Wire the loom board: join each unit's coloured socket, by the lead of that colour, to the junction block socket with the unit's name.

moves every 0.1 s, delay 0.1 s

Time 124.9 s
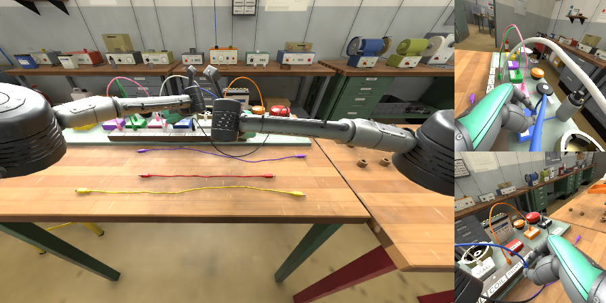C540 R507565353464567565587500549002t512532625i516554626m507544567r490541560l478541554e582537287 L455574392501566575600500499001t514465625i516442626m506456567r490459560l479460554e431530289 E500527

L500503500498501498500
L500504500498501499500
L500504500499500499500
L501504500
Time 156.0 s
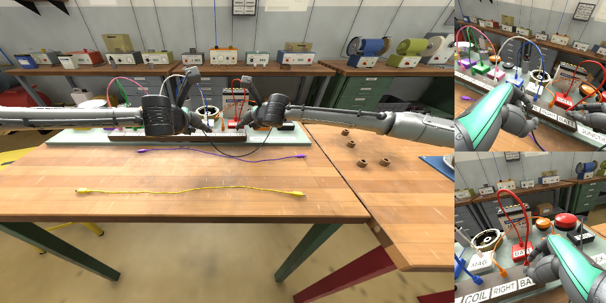C540 R516575374442573537552498586000t514536624i516558625m507544566r490542559l478541553e595532280 L486566353557569544560501420010t515471624i515436625m506456574r490460566l478461560e400522271 E500527

Rt501512496i502487496
R499504501t502520492i503480492
R499507501t502525490i504476489l500500499
R499510501i503476488m500501499
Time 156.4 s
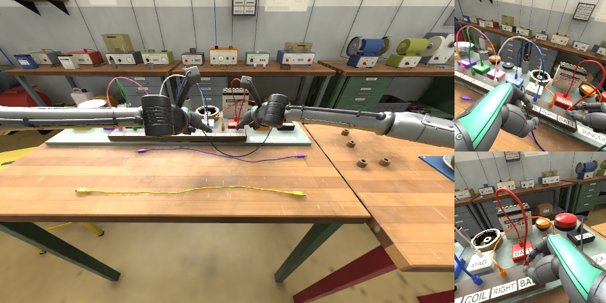C540 R516575374442573537552498586000t515537624i518557626m507544564r490543557l478541552e595532281 L486566353557569544560501420010t515471624i515436625m506456574r490460566l478461560e400522271 E500527

R499512501r500501499
R499513501t503525490
R499513502
R499511502
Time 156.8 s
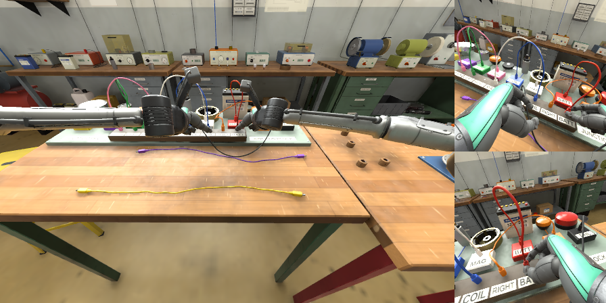C540 R515577375442572537552498586000t515537624i518556625m507545563r490543556l478541551e595534281 L486566353557569544560501420010t515471624i515436625m506456574r490460566l478461560e400522271 E500527

R499510501
hold
hold
hold
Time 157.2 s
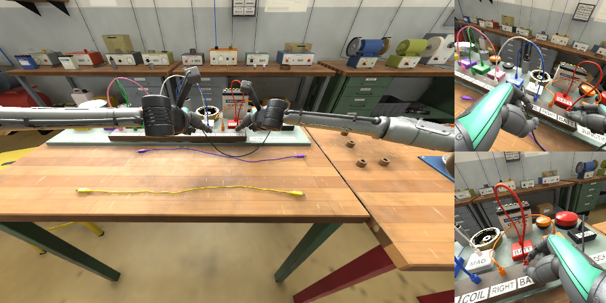C540 R515577375442572537552498586000t515537624i518557625m507545563r490543556l478541551e595534281 L486566353557569544560501420010t515471624i515436625m506456574r490460566l478461560e400522272 E500527

hold
R499504500
R499500500t501519493i501482492
R498499500t500506498i500493498e499495500
Rt501499500i501500500
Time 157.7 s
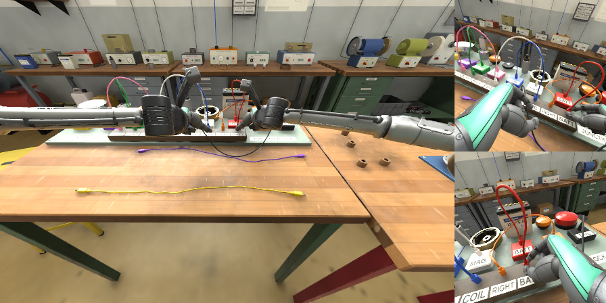C540 R515576374442573537552498586000t514537624i517557625m507545563r490543556l478541551e595534281 L486566353557569544560501420010t515471624i515436625m506456574r490460566l478461560e400522271 E500527

Rt501498500i501501500
Rt501498500i501501500
R499500500t501498500i500501500
Rt501494500i500505500m500499502r500499501l500499501 L499500500
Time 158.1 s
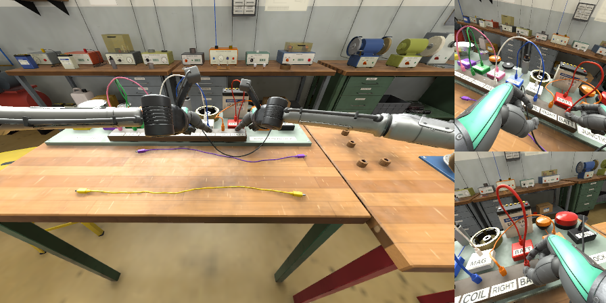C540 R515577374442573536552498586003t514535624i518560626m507545563r490543556l478541551e595533281 L486566353557569544560501420010t515471624i515436625m506456574r490460566l478461560e400522271 E500527

Rt500493500i498507499m500499505r500500503l501499504
Rm500498507r500499504l500499503
Rt500497500i498503500m500499507r500499503l501499505
Rm499500506r500497504l501499504
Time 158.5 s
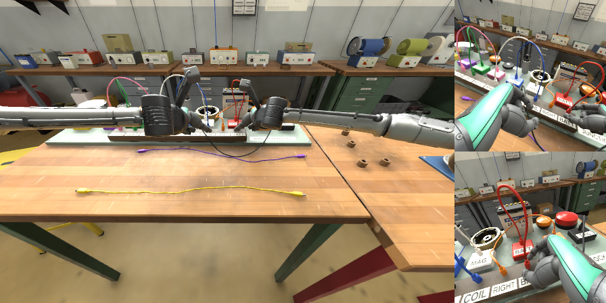C540 R515577374442573536551498586012t515528624i516566625m507544569r490542560l478540554e595533281 L486566353557569544560501420010t515471624i515436625m506456574r490460566l478461560e400522271 E500527

Rm500500503r500498504l501499504
Rm500500502r500499505
Rr500500502l500500502
R501499500m500500501r500500502
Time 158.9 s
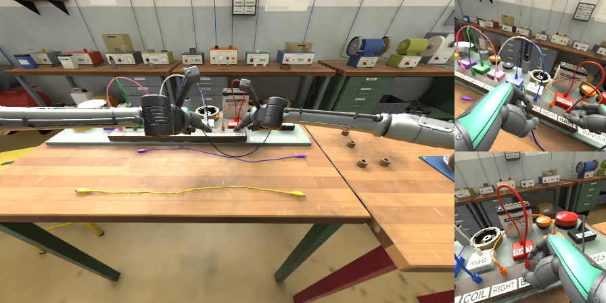C540 R515577374442573536552498586013t515527624i516567625m507543573r490540564l479539559e595533281 L486566353557569544560501420010t515471624i515436625m506456574r490460566l478461560e400522271 E500527

R503495498
R506490496
R509484494500499499500 L500499499500500501500
R512481493500499498500t500501500i499498500 L499498498499500503500
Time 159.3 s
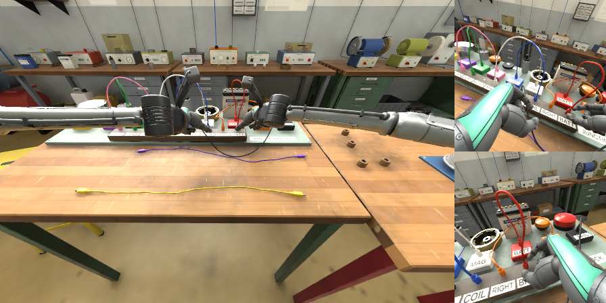C540 R516575373442573536552498586013t515527624i516567625m507543574r490540566l479539560e596532280 L486566353557569544560501420010t515471624i515436625m506456574r490460566l478461560e400522271 E500527

R512482492499498493500t500504499i500495499l500500499 L495495495497502507500
R512486491498496488500t500501500i499498500l501500500 L491492492495503512500
R512488490498495484500t501505499i501495499l500500499e502482495 L486490490494504516500
R514489489497495482500t500499501i500501501l500500501e501481495 L483489489494504518500
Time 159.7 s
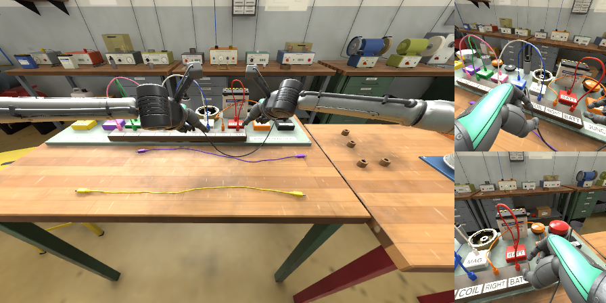C540 R521568370448579534549494587009t515530624i515563625m507543574r490540566l479539559e599528277 L484564351551576540558503419010t515471624i515436625m506456574r490460566l478461560e400519270 E500527

R516490487497494481500i500501500e502482494 L478488491493504518500
R518491485496494481500 L475490492493504518500
R519492483496494481500 L472493496493504518500e498489492
R519494482496494481500 L472498500493505518500e501490495
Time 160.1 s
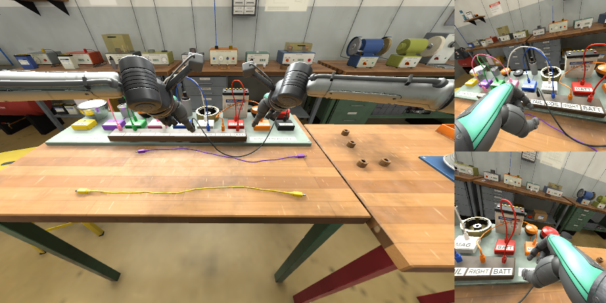C540 R530564364471592526538486592010t515529625i515564625m507543574r490540566l479539560e600521275 L473560347529591529551511415010t515471624i515436625m506456574r490460566l478461560e399514266 E500527

R519497482497494481500l500500499 L472503504492505519500
R519500483497495481500 L473507507492504519500
R519504484496495481500 L474511509493504518500
R519507485496494481500 L474513509493504518500
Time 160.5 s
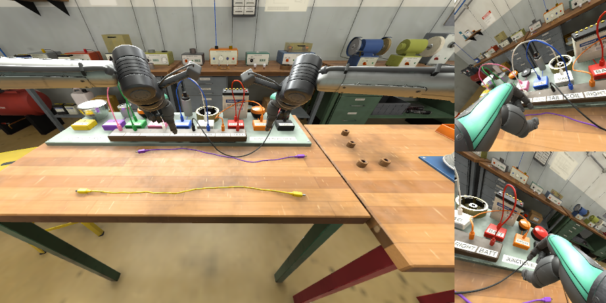C540 R539564356495598520526482595010t515529625i515564625m507543574r490540566l478539559e603517271 L461562348506598517542513410010t515471624i515436625m506456574r490460566l478461560e399511265 E500527

R519510486496494481500 L474515509493504519500
R520512487497494481500e501495496 L476515508494504519500e509497507
R520514489497495481500 L476517507494504518500e509498507
R520516491496495481500 L476517506493504518500e509499507
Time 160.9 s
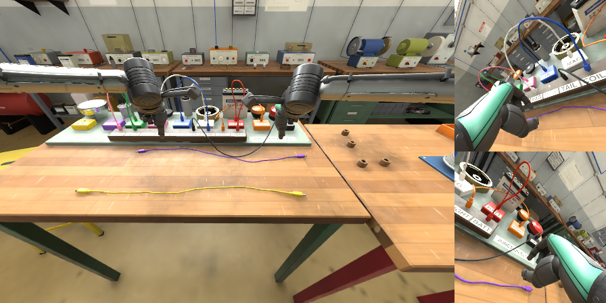C540 R548568350520597516513481597010t515529625i515564625m507543574r490540566l478539559e604515269 L449569351480598508533515407010t515471624i515436625m506456574r490460566l478461560e402510268 E500527

R519516493496494481500 L476518506493504518500
R519518494496494481500 L476518505493505518500e506508509
R520518496497494481500 L475518504493505518500e501512507
R519518496497494482500 L476518503493504518500e501515508
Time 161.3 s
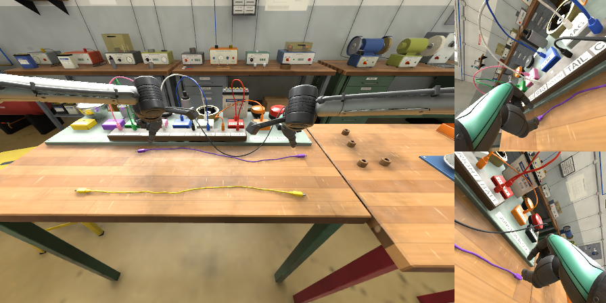C540 R557575347544589513501485599010t515529625i515564625m507543574r490540566l478539559e604514269 L438576353456590501523512404010t515471624i515436625m506456574r490460566l478461560e405511271 E500527

R518517497497495482500 L477518502493504519500e502517509
R516515498497495482500e496506506 L481515502494504518500e502516508
R512513499497496485500e498511506 L485512501495504515500e501516505
R508507499498497489500 L491507500496503511500
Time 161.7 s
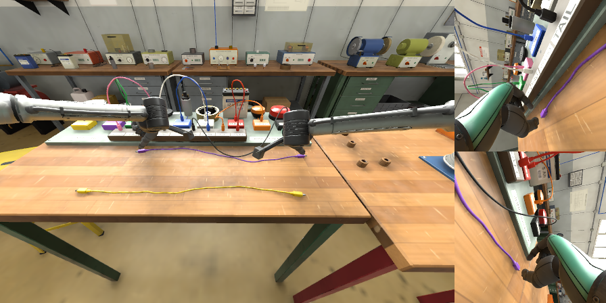C540 R565581347564575514490491599010t515529625i515564625m507543574r490540566l478539559e602516271 L429582355435576496515508401010t515471624i515436625m506456574r490460566l478461560e406518274 E500527

R504504499499498494500 L495504499
hold
hold
hold
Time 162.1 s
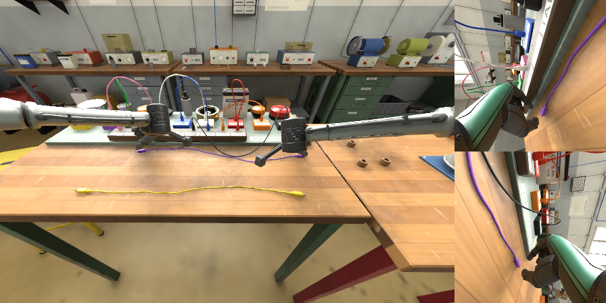C540 R566583346570570514487493599010t515529625i515564625m507543574r490540566l478539559e602517272 L427583355430571495513506401010t515471624i515436625m506456574r490460566l478461560e406520275 E500527

R500505501500501500500 L500506500
R500510501 L500511500
R500514501500501500500 L500514500500501500500
R500514500t500504500i500498500 L501514500t500498500i500501500
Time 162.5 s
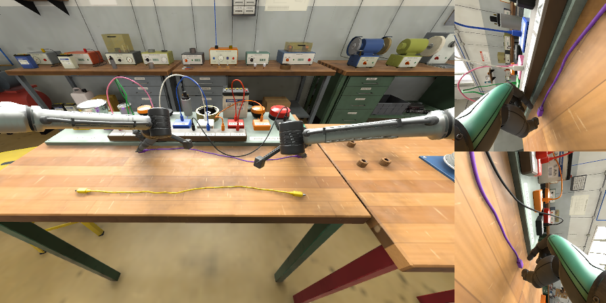C540 R566585347570570513488493599010t515529625i515564625m507543574r490540566l478539559e601518273 L427586354430571495513506401010t515471624i515436625m506456574r490460566l478461560e407521276 E500527

R500511500t500506500i500496500 L501511499t500496501i500503501
R500507500t500506500e500507502 L500508500i500503501
R500503500t500506500i500496500e503507500 L500503500t500496500i500504500
Rt501506499i501496500e502505500 Lt502494500i501507500
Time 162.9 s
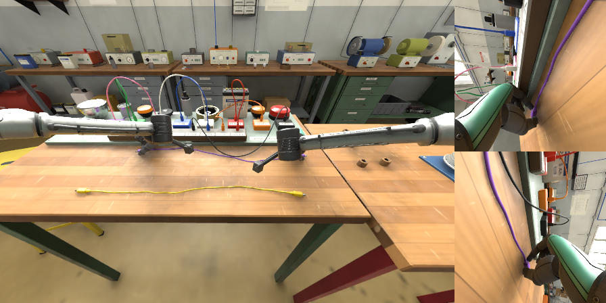C540 R566589347570570513488493599003t514534625i515561625m507543574r490540566l478539559e601521274 L427590355430571496512506401006t513469625i515439626m506457574r490460566l478461560e407523277 E500527

Rt501506500i500496500 L499502500t502494500i501506500
Rt502502499i500499499 Lt502494500i501507500
Rt502506498i501495498m500500499r500500499 Lt502497499i501505499
Rt503510496i502490496m500500497r500500497l501500497 Lt502493497i501508497m500500499r500500499l500500499
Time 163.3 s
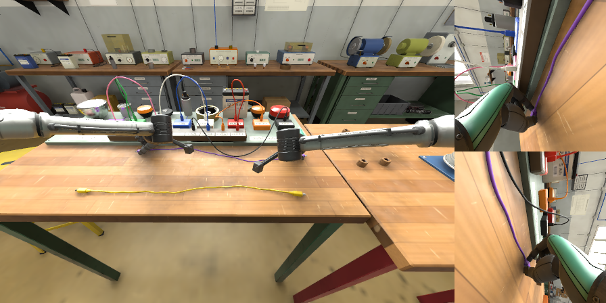C540 R566589347570570513488493599001t513536625i516560625m507543574r490540566l478539559e601522274 L427590355430571496512506401001t513466625i516443627m506457574r490460566l478461560e407523277 E500527

Rt503511497 Lt503488496i502512495m500500497r500500497l501500497
R500499501m500500497r500500497 L499501500
R500494500m500500497r500500497l501501498 L499496499i502513496m500500497r500500497
R500488500t502508498i501492498m500500497l501501498 L500490499m500500497r500500497l501500497
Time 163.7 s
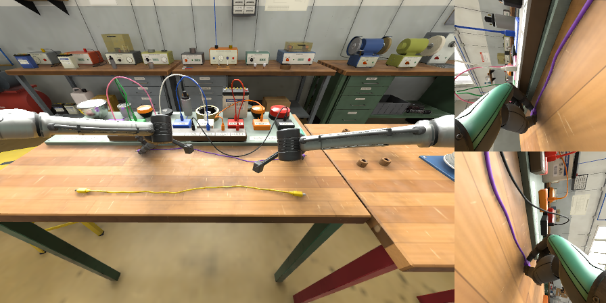C540 R566589347570570513488493599000t514537624i516559625m507544571r490540562l479539556e601522274 L427590355430571496512506401000t514465624i516443626m506456572r490460563l479461557e407523277 E500527

R500484500t501505499i500495499m500500497r500500497l500500498 L500484500t502491498i502510497m500500497
R500485500t501504499i500496499m500500497r499501498l500500498 L500484500t501493498i501507497m500500497r500500497
R500490500 L500490499t501494498i501506498m500500497r500499498l500499498
Rm500500499l500501500
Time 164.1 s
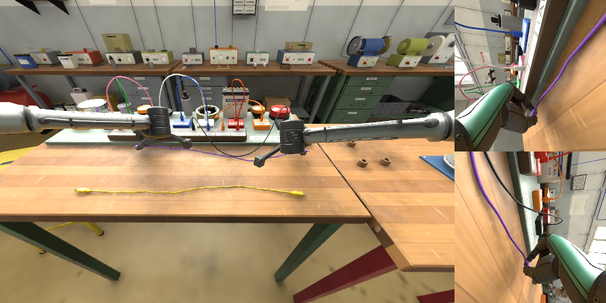C540 R566583347570570513488493599000t514536625i516559625m507544567r490540559l479540554e602520273 L427584355430571496512506401001t514466625i516444626m506456568r490460560l479461555e406522276 E500527

Rm500500501 Lm500500499
Ll500500501
R500499499500501501500
R500498497501501504500 L500498496501500497500e495496495
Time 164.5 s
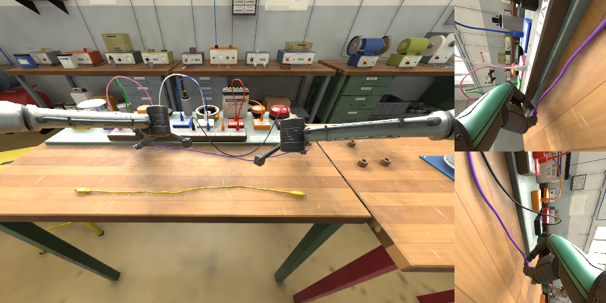C540 R566583347570570513488493599000t514536625i516559625m507544567r490541559l479541554e602520272 L427584354430571496512506401001t513466624i516444626m506456567r490459559l479460554e406521275 E500527

R500496494501502508500 L500496492502500492500e489494490
R499494490501502513500 L500494486503499486500e480497483
R499493487501503518500 L500494481503499482500
R498492486501504520500 L500492480503498480500
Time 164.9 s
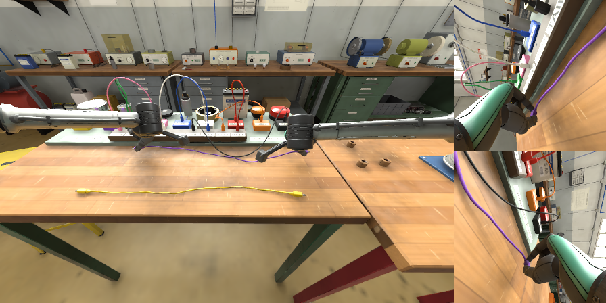C540 R566583345562577512492491599000t514536625i516559625m507544568r490541559l479541554e606520270 L427584352437578497513507401001t513466624i516444626m506456567r490459559l479460554e401520272 E500527

R499493486501504520500 L500492480503498480500
R499492487501504520500 L500493480503499481500
R500493487502504520500 L500493481504499481500t502493498m500500501r499499501
R499493487502504520500 L500493482504499480500
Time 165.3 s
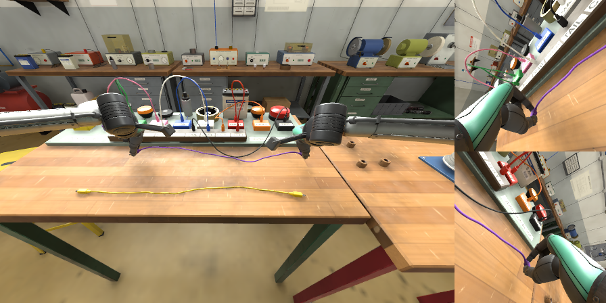C540 R564580339538592512500488599000t514536625i516559625m507544568r490541559l479541554e615523261 L428581344461592501517508402001t513466624i516443626m506456567r490459559l479460554e390523260 E500527

R499493488501503520500 L500493483504499480500
R499492491501503520500 L501493487503499480500t501494499
R499492494501504520500 L502493491503498480500
R499493496501504520500 L502492494503498480500
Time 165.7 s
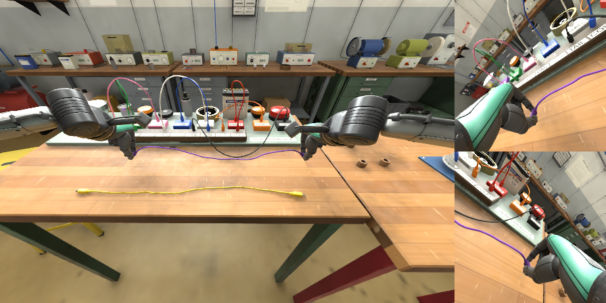C540 R563577335508599513510486599000t514536625i516559625m507544568r490541559l479541554e622527251 L429578337492599506521508403001t514466624i516443626m506456568r490458560l479460555e381528247 E500527

R499493497501504520500t500504499r500501501 L502492495503499481500
R498492497501504520500 L501492495504499481500
R498493496501504520500 L502493495504499480500
R498493496501503520500 L502493495504499480500
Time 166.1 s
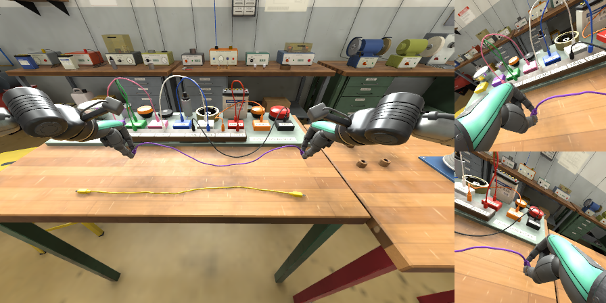C540 R561574333481597515519489598000t514536625i516559625m507544568r490541560l479541554e627531243 L431575335519598511525506403001t514466625i516443626m506456568r490458560l479460555e377533237 E500527

R498493497502503520500 L502493495504499480500
R498493497502504520500 L502493495503499480500
R498494496501504520500 L502493495503499480500
R498494496501504520500 L502494495504498481500
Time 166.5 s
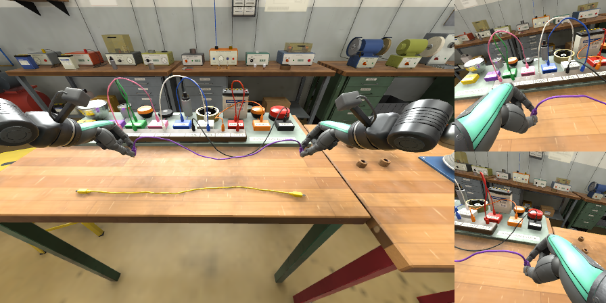C540 R559571332455587519526493596000t514536625i516559625m507544568r490542560l479541554e629535235 L433572333546588516527504404001t514466625i516443626m506456568r490458560l479460555e375537228 E500527

R497494497501504519500 L502495495504498481500
R498496497501503516500 L502495496503499484500
R498497498501502512500 L502496497502500488500
R499499499500501507500 L501498498501500494500
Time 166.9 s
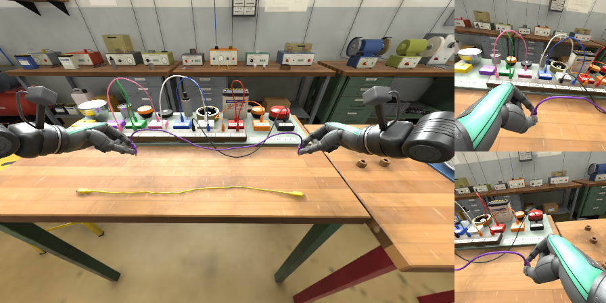C540 R557569331436573523532498595000t514536625i516559625m507544568r490542560l479541554e631538228 L435569332565573521530501405001t513466625i516443626m506456568r490458560l479460555e374540221 E500527

hold
R501499500 L500500500
hold
hold
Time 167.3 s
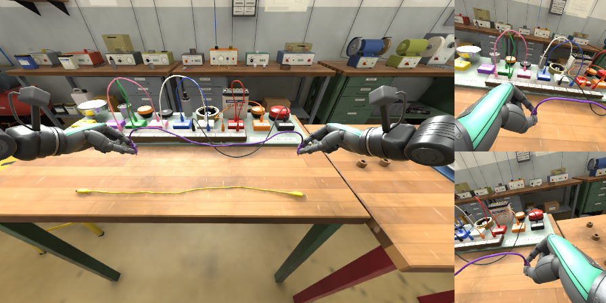C540 R557569331433571523532500595000t514536625i516559625m507544568r490542560l479541554e631538227 L435569331567571522530501405001t513466625i516443626m506456568r490458560l479460555e374541220 E500527

hold
hold
hold
hold
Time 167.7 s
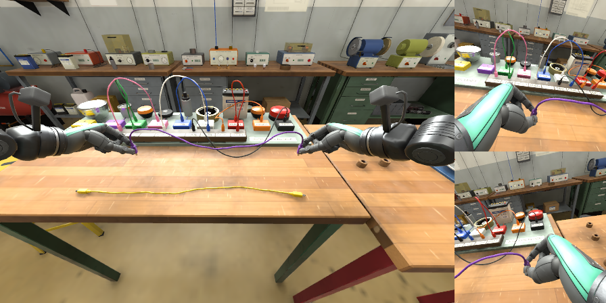C540 R557569331433571523532500595000t513536625i516559625m507544568r490542560l479541554e631538227 L435569331567571521530501405001t513466625i516443626m506456568r490458560l479460555e374541220 E500527

hold
hold
B500503500
B499509500
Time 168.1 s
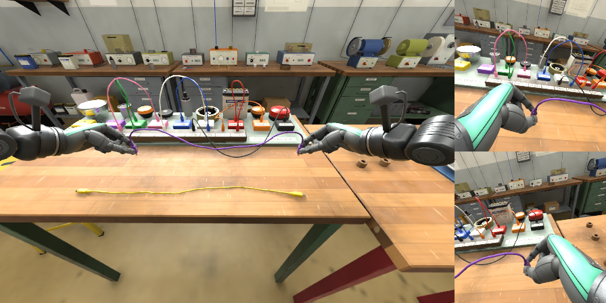C540 R557569331433571523532500595000t513536625i516559625m507544568r490542560l479541554e631538227 L435569331567571521530501405001t513466625i516443626m506456568r490458560l479460555e374541220 E500527

B498517500
B497525500
B497534500
B496541500
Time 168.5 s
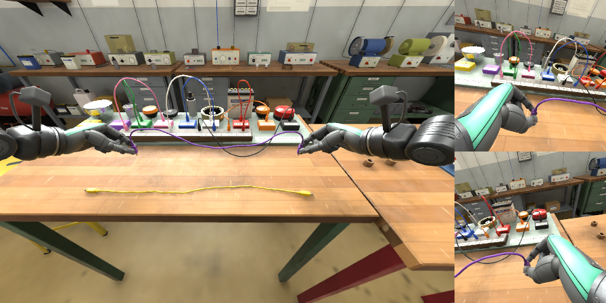C540 R557569331433571523532500595000t513536625i516559625m507544568r490542560l479541554e632538227 L435569331567571521530501405001t513466625i516443626m506456568r490458560l479460555e375541220 E500527

B496547500
B495552499
B495556499
B494559500
